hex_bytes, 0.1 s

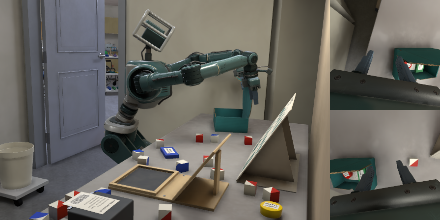R 437 258 1618, 23 95 21, 5 21 -98, 55. L 494 259 2093, 17 95 -26, -28 -21 -94, 55. Base. Camera 1218, 1 19 98, 100 -3 0

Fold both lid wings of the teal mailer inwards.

82A7DD81180080080080381880F80B8008008007FC800800800
